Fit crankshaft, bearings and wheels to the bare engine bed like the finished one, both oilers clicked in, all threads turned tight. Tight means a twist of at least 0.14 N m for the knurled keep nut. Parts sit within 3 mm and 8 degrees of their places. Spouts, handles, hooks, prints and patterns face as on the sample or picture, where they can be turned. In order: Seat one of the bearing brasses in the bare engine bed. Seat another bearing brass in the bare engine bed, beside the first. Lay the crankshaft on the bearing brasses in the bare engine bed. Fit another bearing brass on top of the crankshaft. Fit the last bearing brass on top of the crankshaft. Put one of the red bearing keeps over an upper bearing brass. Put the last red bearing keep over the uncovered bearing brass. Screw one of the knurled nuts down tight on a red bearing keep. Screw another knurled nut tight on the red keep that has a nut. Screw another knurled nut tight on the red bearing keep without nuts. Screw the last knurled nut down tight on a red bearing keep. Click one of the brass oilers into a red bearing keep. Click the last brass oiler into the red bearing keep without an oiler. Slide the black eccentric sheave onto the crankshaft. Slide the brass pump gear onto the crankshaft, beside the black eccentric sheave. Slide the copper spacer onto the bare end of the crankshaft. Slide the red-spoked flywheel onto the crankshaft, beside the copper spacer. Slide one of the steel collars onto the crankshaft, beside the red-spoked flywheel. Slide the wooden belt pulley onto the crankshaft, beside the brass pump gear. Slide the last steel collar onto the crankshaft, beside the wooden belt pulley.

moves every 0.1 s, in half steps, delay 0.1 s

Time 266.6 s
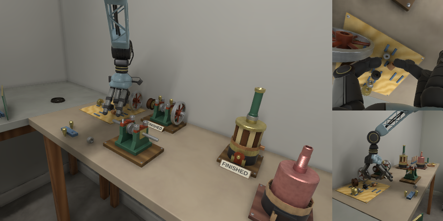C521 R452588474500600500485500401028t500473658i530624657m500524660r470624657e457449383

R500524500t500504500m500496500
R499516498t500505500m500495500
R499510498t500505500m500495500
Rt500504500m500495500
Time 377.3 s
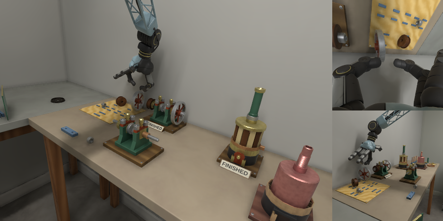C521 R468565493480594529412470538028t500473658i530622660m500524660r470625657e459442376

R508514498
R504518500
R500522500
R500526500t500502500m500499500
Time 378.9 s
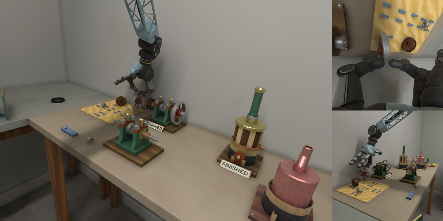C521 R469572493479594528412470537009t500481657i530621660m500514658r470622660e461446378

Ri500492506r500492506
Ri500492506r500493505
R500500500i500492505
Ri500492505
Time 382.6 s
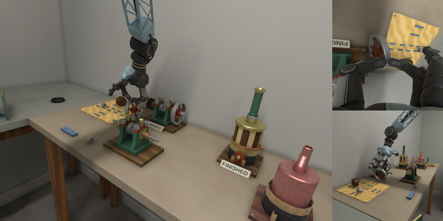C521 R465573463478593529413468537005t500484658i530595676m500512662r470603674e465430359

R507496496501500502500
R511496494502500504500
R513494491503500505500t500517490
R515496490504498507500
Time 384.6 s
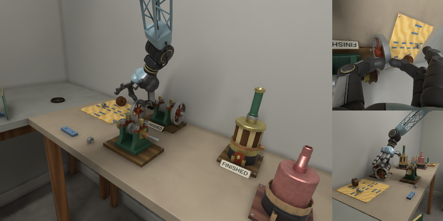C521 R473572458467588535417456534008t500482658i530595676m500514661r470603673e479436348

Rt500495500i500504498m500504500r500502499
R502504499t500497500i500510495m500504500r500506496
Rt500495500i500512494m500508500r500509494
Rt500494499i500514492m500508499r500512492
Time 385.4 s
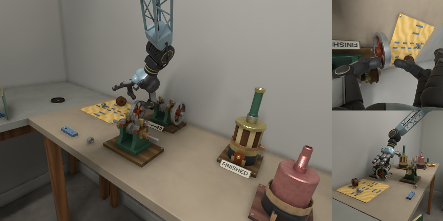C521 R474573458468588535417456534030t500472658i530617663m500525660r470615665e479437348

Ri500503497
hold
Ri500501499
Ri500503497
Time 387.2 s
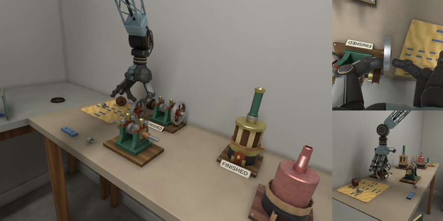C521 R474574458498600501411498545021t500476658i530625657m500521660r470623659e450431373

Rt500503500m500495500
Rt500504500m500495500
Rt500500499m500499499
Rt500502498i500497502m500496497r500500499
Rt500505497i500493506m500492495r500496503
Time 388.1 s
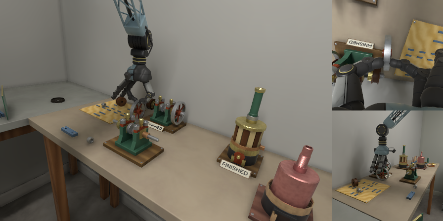C521 R474574458500600499410500543010t500480657i530617663m500514659r470614666e449431373

R502498499500466500500i500492505r500492505
R502500499500464500500i500492505r500492505
R499500498500462500500i500492505r500492505
R499500498500462500500i500492505
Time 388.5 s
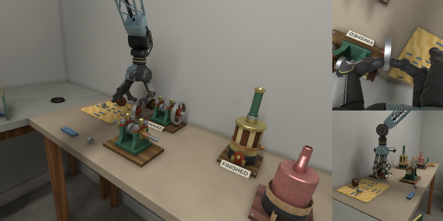C521 R474574458500600499402500521010t500480657i530607670m500514660r470606671e452432372

R499500498500464500500i500492504r500497502
R500500500500470500500
R500500500500476500500
R500500500500482500500i500497501r500501499
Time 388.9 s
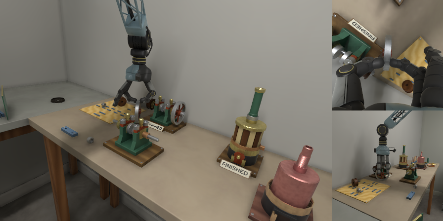C521 R474574458500600499400500497010t500480657i530599675m500514660r470601674e455432370

R500500500500488500500t500505498i500498501m500492496r500501499
Rt500502499i500501500m500497499
Rt500499500m500500501r500500501
Rm500501500
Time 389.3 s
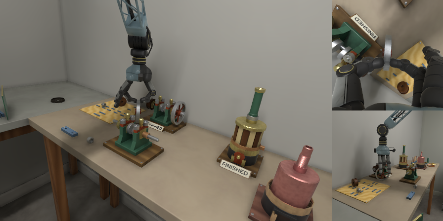C521 R474574458500600499401500485010t500480657i530596676m500514660r470601674e456433370

Rt500499500r500499501
Rm500501499
Rt500499500
Rt500499500m500501500
Rt500498500m500501500
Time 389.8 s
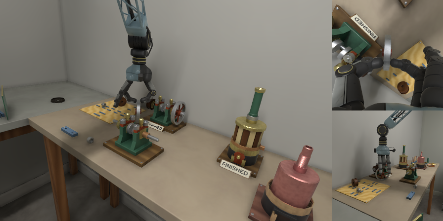C521 R474574458500600499401500485014t500478657i530598675m500516660r470601675e456433370

Rt500495500m500503500
Rm500503500
Rt500496500
Rt500499500i500510494m500503500r500508495
Rt500502500i500516490r500513491
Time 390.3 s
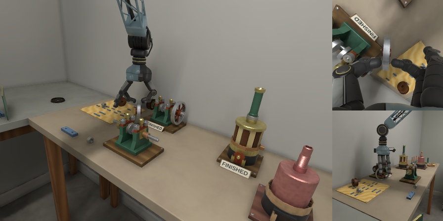C521 R474574458500600499401500485022t500474657i530598675m500519660r470601675e456433370

Ri500516490m500503500r500512492
Rt500500501i500515489m500504500r500515489
Ri500512491r500511491
Ri500509493r500508493
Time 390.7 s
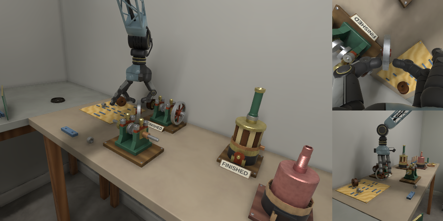C521 R474574458500600499401500485023t500475657i530613666m500521660r470613667e456433370

Rt500499500i500506496r500505495
hold
Rr500502498
hold
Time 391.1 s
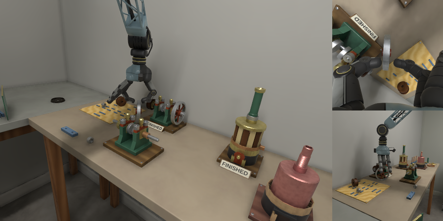C521 R474574458500600499401500485027t500474658i530625657m500524660r470623658e456433370

Ri500502498
R499498498i500502498
R499492498
R500484500t500498500m500502500
R500476500t500495500i500503497m500505500
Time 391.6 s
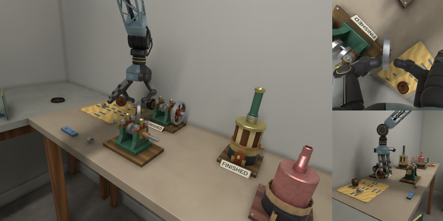C521 R474573458500600499401500485027t500474658i530623659m500524660r470624657e456432369

R500470500t500491500m500509500
R502462499t500489503m500511503
R502454499t500488509m500511509
R500450500t500488513m500509512
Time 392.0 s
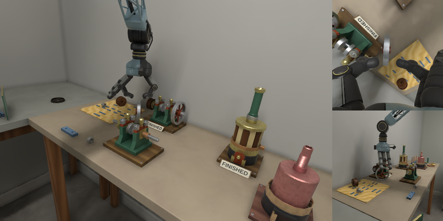C521 R474567458501600500401500485042t500466658i530622659m500532661r470624657e455429367

R498448501t500489515m500506512
R498446501t500490510m500511510
R500446500t500490505m500512506
R500444500t500490502m500513503
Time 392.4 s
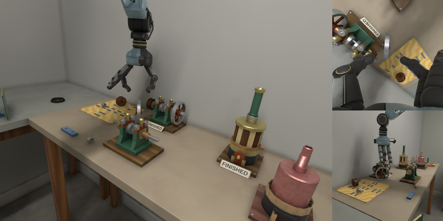C521 R474557458500600500401500485066t500453673i530622659m500543674r470624657e453424363

R500446500t500489500m500512501
R500446500t500488500m500512500r500501500
R500450500500502500500t500488499m500511499
R502476499500516500500t500488499m500511499
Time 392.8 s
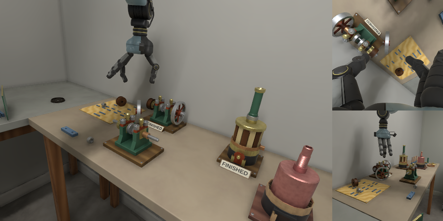C521 R474544458500600500401500485099t500438677i530622659m500560679r470625657e450420359

R503504501500530500500m500508500
R501522502500540500500
R501526502500546500500
R500524500500546500500
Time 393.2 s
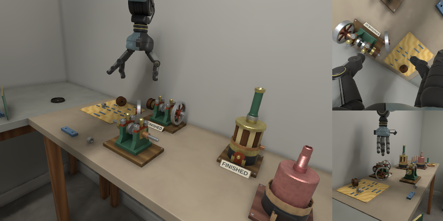C521 R474543458500600500400500505120t500428676i530622659m500571678r470625657e448419360

R503522501500546500500
R500522500500546500500
R500522500500546500500
R500522500500546500500
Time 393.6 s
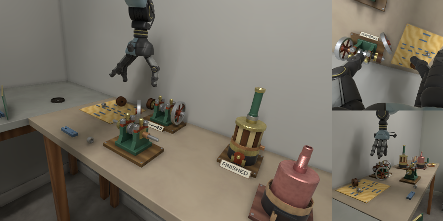C521 R475548458500600499408500539122t500427676i530622659m500572678r470625657e446420363

R503520501500546500500
R500520500500546500500
R500520500502544499500
R500522500502544499500
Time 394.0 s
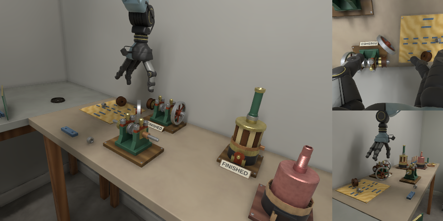C521 R475552458500600499427500569122t500427676i530622659m500572678r470625657e443421366

R502522499500546500500
R501524502500546500500
R501524502500544500500
R500522500500542500500
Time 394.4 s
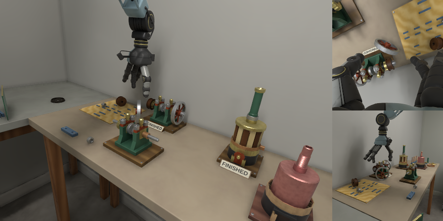C521 R475557459500600500455500589122t500427676i530622659m500572678r470625657e441423370

R500522500500538500500
R502520499500530500500
R502516499500520500500
R500508500
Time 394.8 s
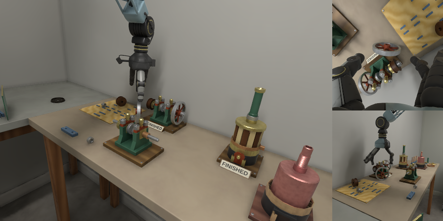C521 R475562459500600499482501598122t500427676i530622659m500572678r470625657e439425373

hold
hold
hold
R501516497502502499500
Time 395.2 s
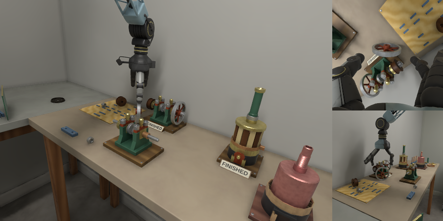C521 R475563459500600499486501599122t500427676i530622659m500572678r470625657e438425374

R503534496
R501544497
R502542499
R499542498
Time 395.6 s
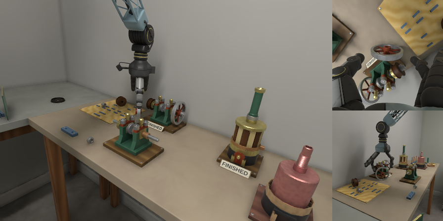C521 R475570458500600500487500599122t500427676i530622659m500572678r470625657e439427376

R500540500
R500542500
R500540500t500505500i500502498m500499500
R500526500t500509500m500495500
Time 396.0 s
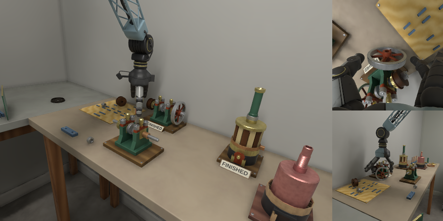C521 R476579458500600500487500599122t500427676i530622659m500572678r470625657e441432379

R499514498t500507500
R500506500t500503500m500495500
R500504500t500496500m500495500
Rm500495500
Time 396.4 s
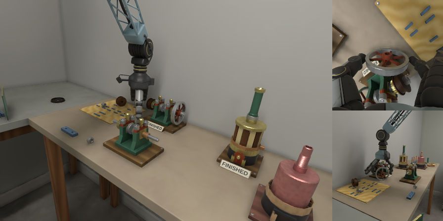C521 R476582458500600500487500599111t500432675i530621660m500567678r470625657e442434381

Rm500495500
Rm500495500
Rm500495500
Rt500507501m500492501r500499501
Rt500519501i500499500m500475499r500496503
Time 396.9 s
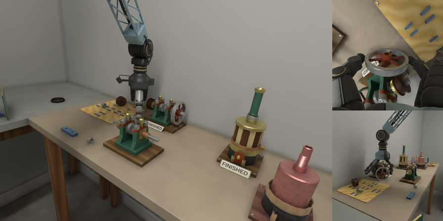C521 R475583458500600500487500599109t500429676i530621660m500562678r470625657e442434381

Rt500532499i500496503m500458494r500493506
Rt500536497i500494505m500449489r500493506
Rt500535498i500495504r500492506
Rt500537497i500496503m500446488r500492506
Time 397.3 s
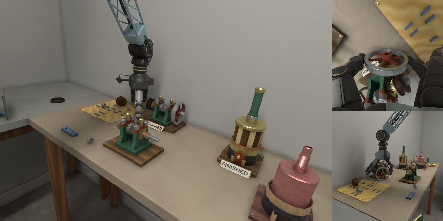C521 R475583458500600500487500599102t500434676i530615665m500559678r470620661e442434381

Rt500536497i500496503r500492506
Rr500492505
R500498500i500497502r500492505
R500494500
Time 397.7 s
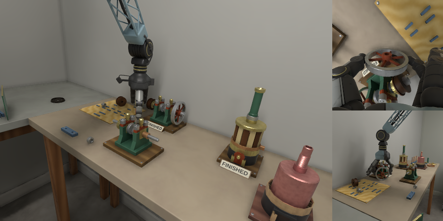C521 R475583458500600500487500599101t500434676i530610669m500559678r470610669e442434381

R500490500r500494503
R500486500
R500468500i500499500r500495502
R500450500r500495502
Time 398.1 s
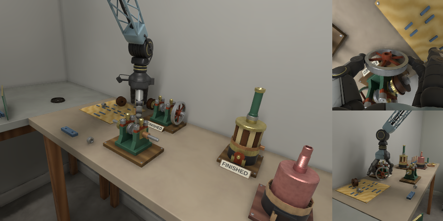C521 R475582458500600500487500599101t500434676i530608670m500559678r470602673e442433380

R501422497i500498501r500495502
R503402494498504501500i500495503r500496502
R514398476496510502500
R527410454495514503500
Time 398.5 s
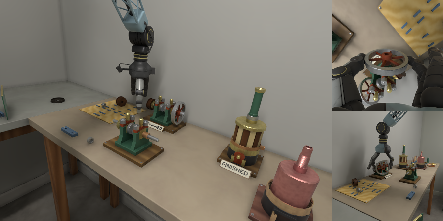C521 R476570458500600500487500599101t500434676i530606671m500559678r470596675e439426375

R542430430495518503500
R548450417493520504500
R552468411493522504500
R553482408491522505500
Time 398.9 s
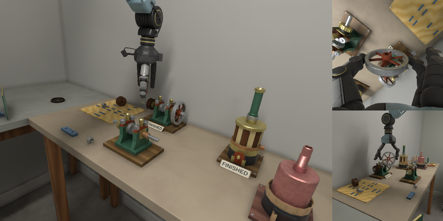C521 R484553444498600497500503600101t500434676i530602674m500559678r470595676e439417364

R553490405490524503500
R553498405490524503500
R551504404490524503500
R551510404490524503500
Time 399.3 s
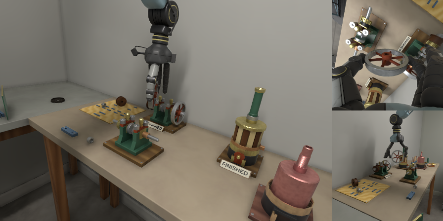C521 R493551427495600492515508598101t500434676i530602674m500559678r470595676e442413356

R549514405489524501500
R547518406489524501500
R543524407489524501500
R541532407489524501500
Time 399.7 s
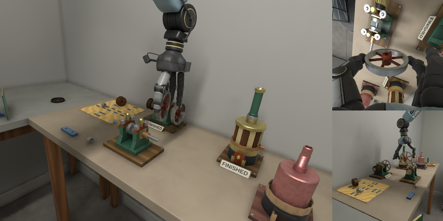C521 R504554406491599487533515593101t500434676i530602674m500559678r470595676e446413352

R534542411491522500500
R525550416491520500500
R504556436493516499500
R484560466493512499500
